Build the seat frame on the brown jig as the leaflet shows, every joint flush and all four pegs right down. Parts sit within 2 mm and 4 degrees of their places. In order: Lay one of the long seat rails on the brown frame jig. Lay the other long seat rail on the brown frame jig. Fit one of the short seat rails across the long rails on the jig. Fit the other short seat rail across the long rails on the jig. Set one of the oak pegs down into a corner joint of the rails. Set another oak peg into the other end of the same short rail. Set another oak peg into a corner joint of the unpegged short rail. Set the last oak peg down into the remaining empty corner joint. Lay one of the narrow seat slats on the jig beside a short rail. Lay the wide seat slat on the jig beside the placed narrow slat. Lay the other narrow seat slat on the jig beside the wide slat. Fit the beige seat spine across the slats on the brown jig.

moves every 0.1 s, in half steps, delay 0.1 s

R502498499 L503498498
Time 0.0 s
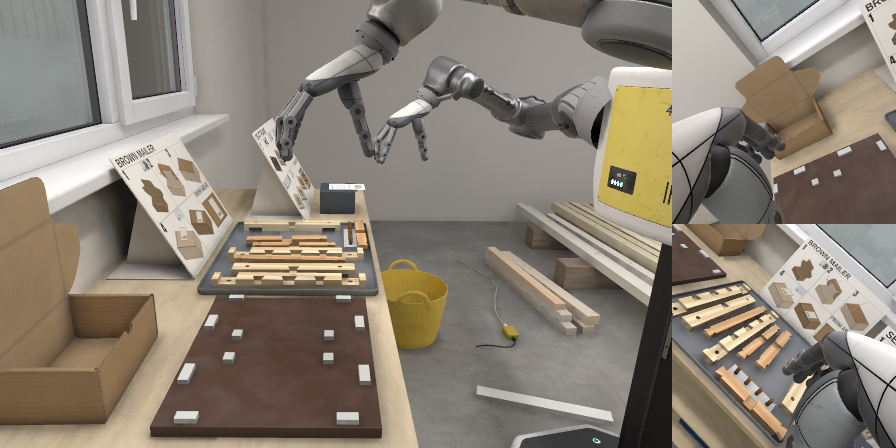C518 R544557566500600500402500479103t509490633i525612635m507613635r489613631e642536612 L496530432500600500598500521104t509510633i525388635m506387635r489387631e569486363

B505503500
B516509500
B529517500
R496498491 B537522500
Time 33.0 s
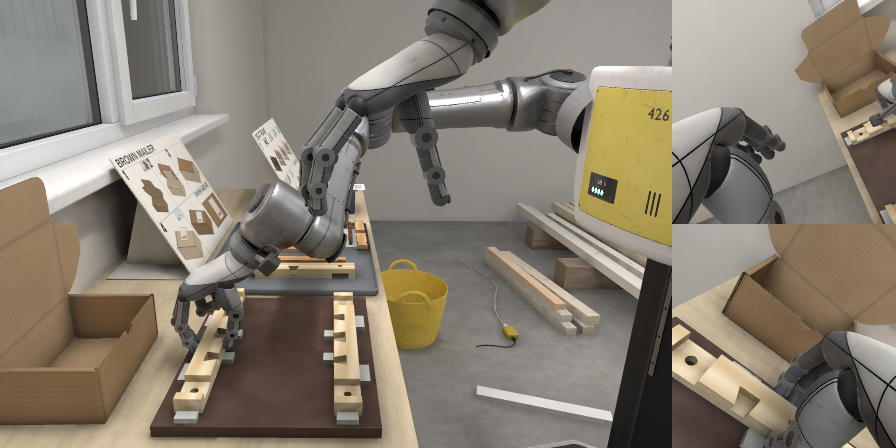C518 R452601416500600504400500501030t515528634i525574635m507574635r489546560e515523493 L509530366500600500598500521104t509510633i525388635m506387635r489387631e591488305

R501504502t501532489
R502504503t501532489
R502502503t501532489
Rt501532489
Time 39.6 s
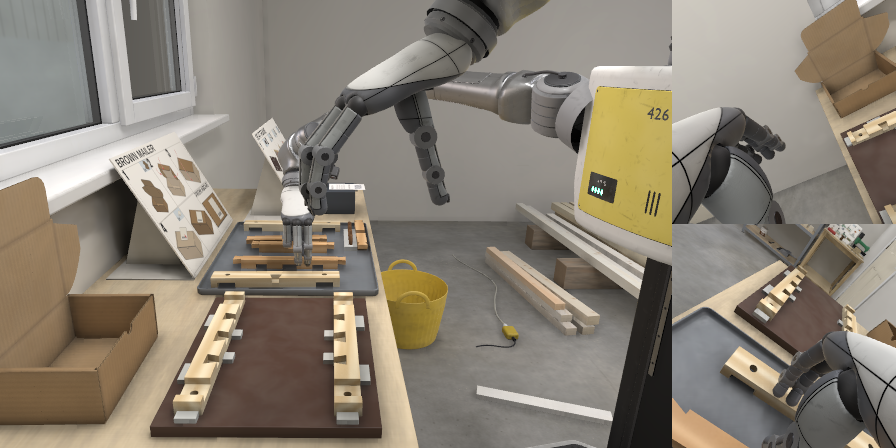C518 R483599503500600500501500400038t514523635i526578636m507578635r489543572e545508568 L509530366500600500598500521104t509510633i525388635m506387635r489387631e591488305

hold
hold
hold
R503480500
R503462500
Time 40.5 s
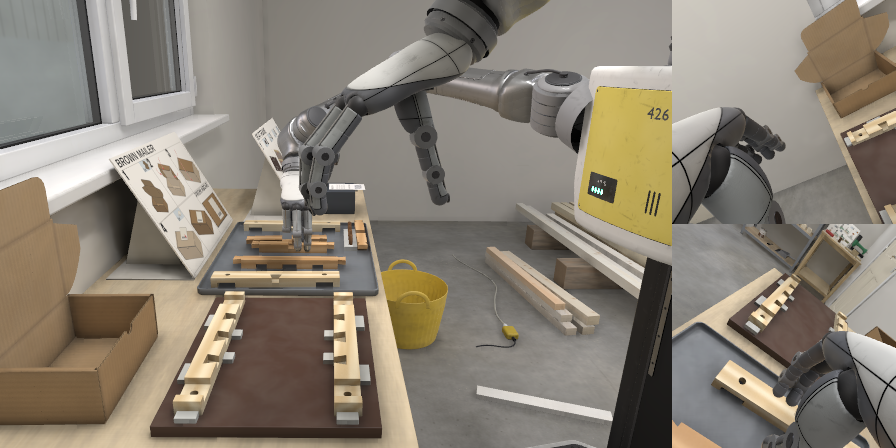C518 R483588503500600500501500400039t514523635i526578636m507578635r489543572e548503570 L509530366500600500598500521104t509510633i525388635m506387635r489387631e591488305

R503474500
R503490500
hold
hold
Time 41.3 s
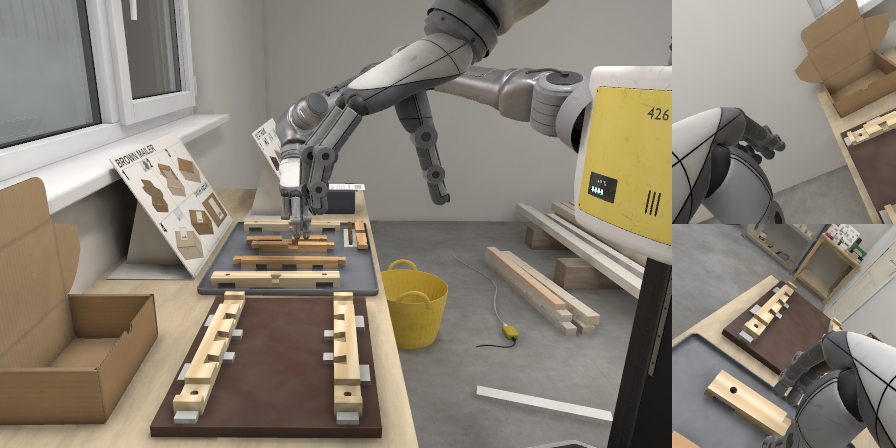C518 R481584501500600500502500400040t514523635i526579636m507579635r489543572e548502570 L509529366500600500598500521104t509510633i525388635m506387635r489387631e591488305

R466536445500498500500e459578469
R471534452498500501500e467576472
R484520472498502501500e480550483
R496506488
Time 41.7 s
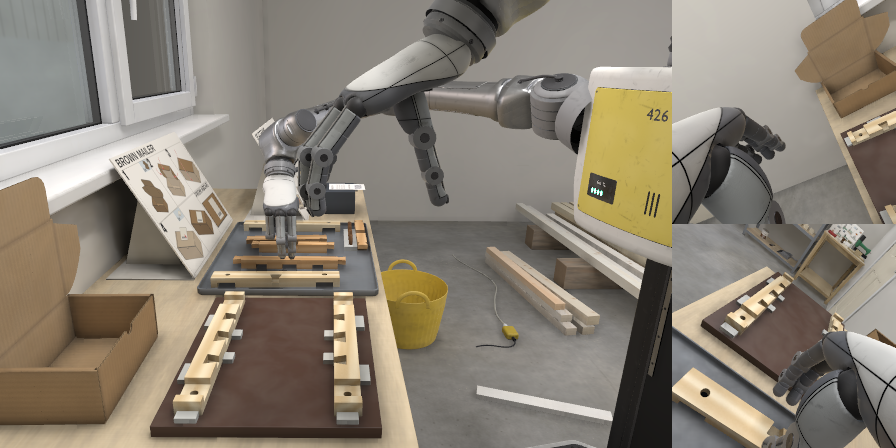C518 R474592491501600500503500400040t514523635i526579636m507579635r489543572e539517564 L509530366500600500598500521104t509510633i525388635m506387635r489387631e591488305

hold
hold
hold
R501518502
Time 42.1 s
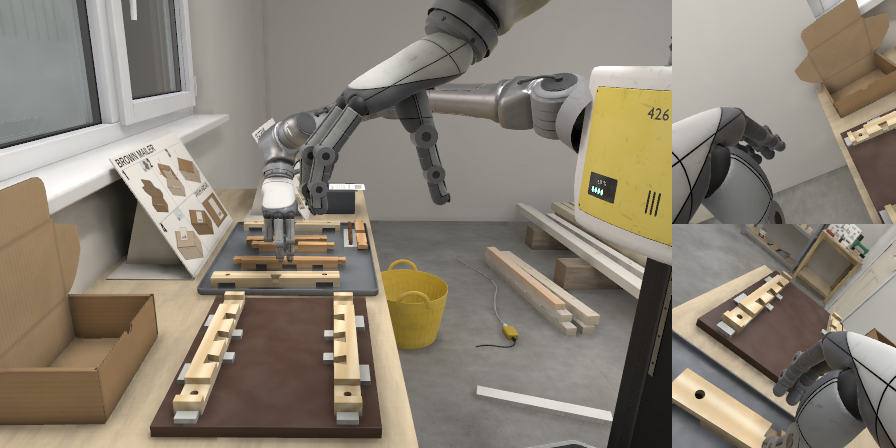C518 R474592490500600500502500400040t514523635i526579636m507579635r489543572e539518564 L509529366500600500598500521104t509510633i525388635m506387635r489387631e591488305

R503538500
R503550500
R503550500
R503538500
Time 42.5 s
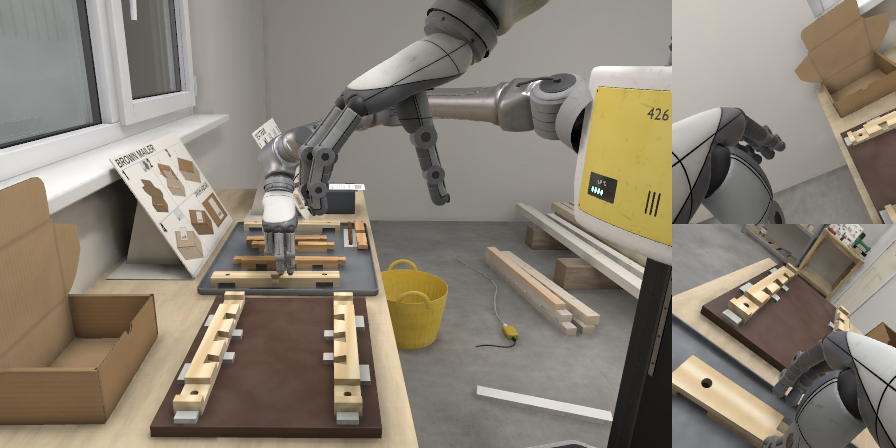C518 R474602491500600500502500400040t514523635i526579636m507579635r489543572e539523563 L509530366500600500598500521104t509510633i525388635m506387635r489387631e591488305

R503526500
hold
R502502499
R502498499t501503500i500498500m500498500
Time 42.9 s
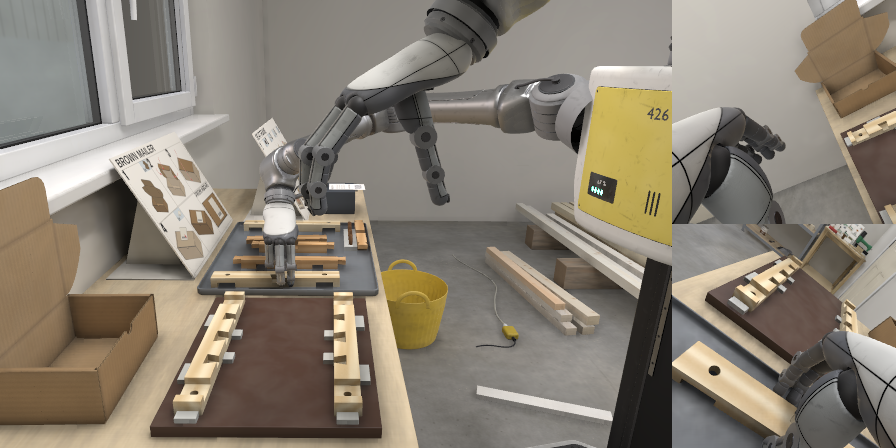C518 R474605491500600500502500400040t514523635i526579636m507579635r489543572e538525562 L509530366500600500598500521104t509510633i525388635m506387635r489387631e591488305

Rt501506500i500494500m500495500
Rt501506500m500495500
Rt500502500i500497500m500495500
Rt501507498i499496499m500498499r500500499
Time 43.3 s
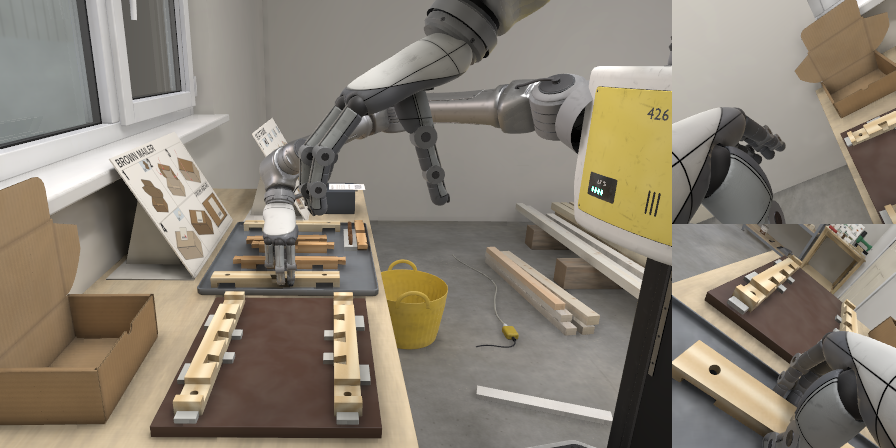C518 R474606491500600500502500400033t514525635i526575636m507575636r489543572e538525562 L509530366500600500598500521104t509510633i525388635m506387635r489387631e591488305

Rt502519495i499491498m500493497r500500497
Rt503530490i498486496m499488495r500500497
Rt503531490i498485496m499486495r500500497
Rt503530490i498484495r500500497
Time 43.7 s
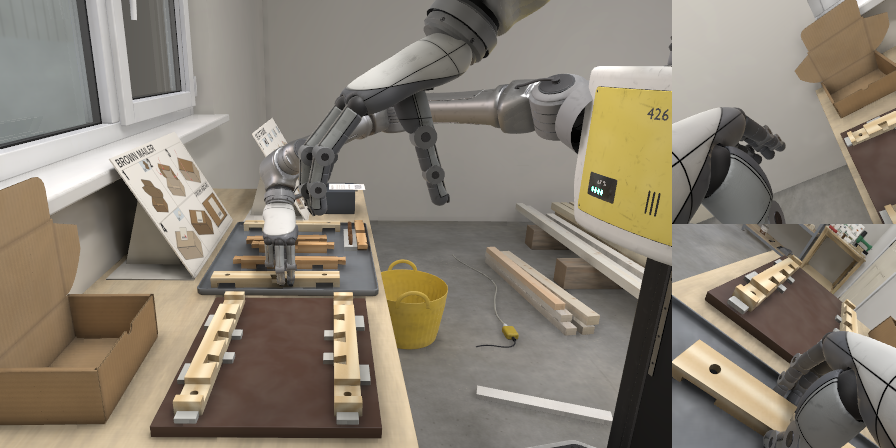C518 R474606491500600500502500400030t515528634i525574636m507575635r489543569e538525562 L509530366500600500598500521104t509510633i525388635m506387635r489387631e591488305

Rt503530490r500500497
Rt503530490r500500497
Rt503530490r500501497
Rt503530490r500501497
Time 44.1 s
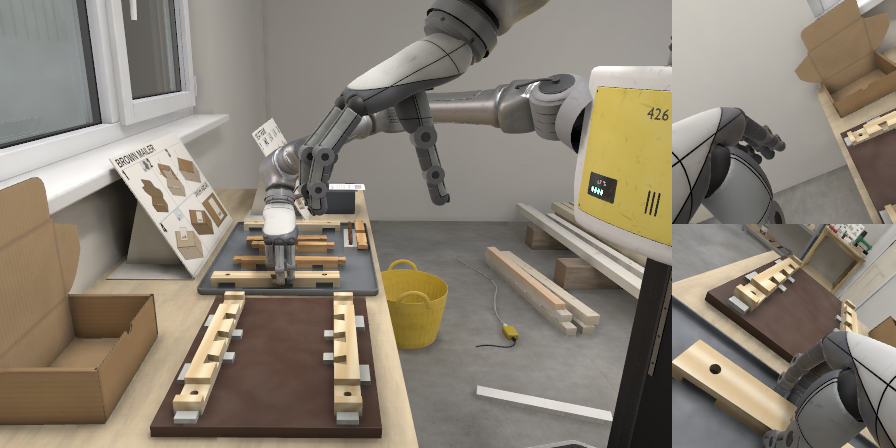C518 R474606491500600500502500400030t515528634i525574635m506574635r489544564e538525562 L509530366500600500598500521104t509510633i525388635m506387635r489387631e591488305

R503494500t503530490r500501497
R503480500t503530490
R503460498t502530490r500501498
R504438489t502530490e497466500
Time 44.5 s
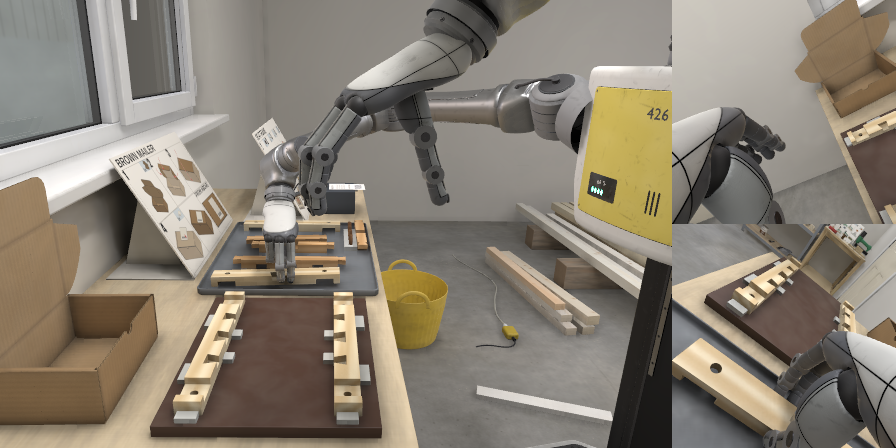C518 R474603491500600500502500400030t515528634i525574635m506574635r489545561e539525563 L509530366500600500598500521104t509510633i525388635m506387635r489387631e591488305

R508426474t502530490r500502499
R515436444t502530490
R523458415500502500500t502530490
R528478401t502530490
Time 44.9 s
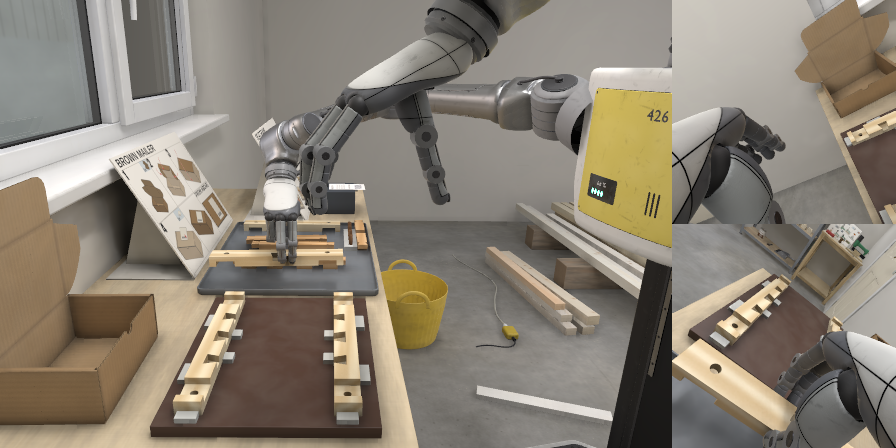C518 R476590482500600500502500400030t515528634i525574635m506574635r489547560e538518562 L509529366500600500598500521104t509510633i525388635m506387635r489387631e591488305

R528492401t502530490e469498458
R526502408498500501500t502530490e466504455
R524512419t502530490e470508457
R520522440t502530490
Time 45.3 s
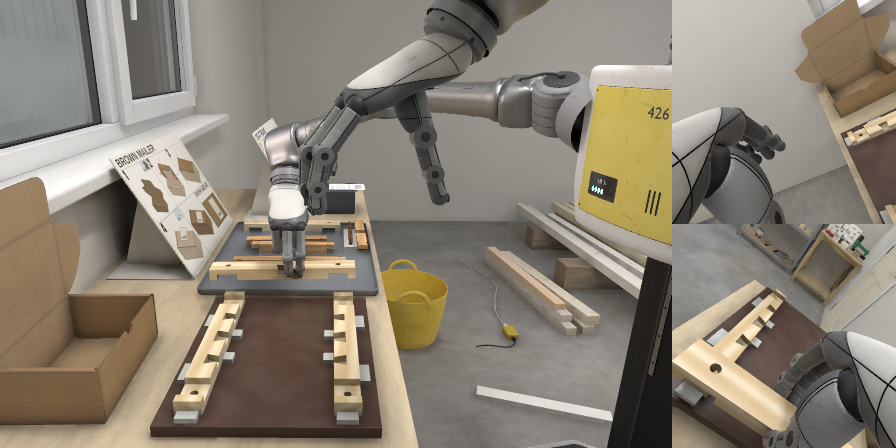C518 R482589462500600500501500400030t515528634i525574635m506574635r489547560e532516554 L509530366500600500598500521104t509510633i525388635m506387635r489387631e591487305

R511528462t502530490
R507530482t502530490
R504524495498502501500t502530490
R503512500t502530490
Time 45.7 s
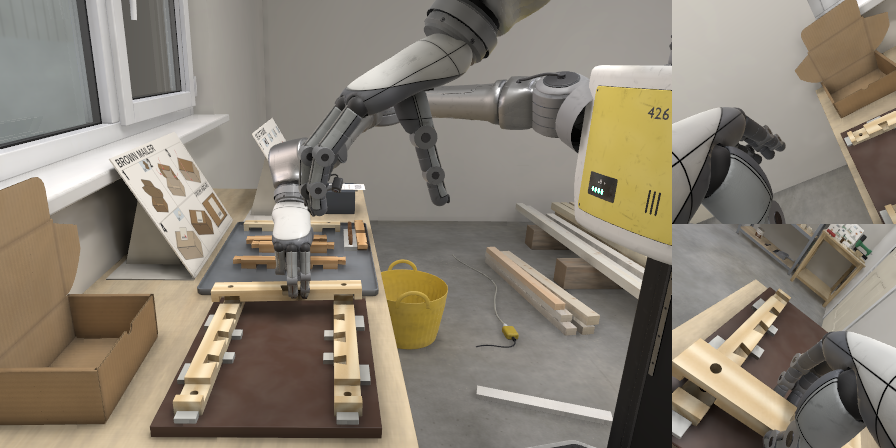C518 R484596454500600500501500400030t515528634i525574635m506574635r489547560e529520549 L509530366500600500598500521104t509510633i525388635m506387635r489387631e591487305

Rt502530490
Rt501530490
Rt501530490
R501498502t501530490
R501502502500500503500t501530490
R503506500t501530490
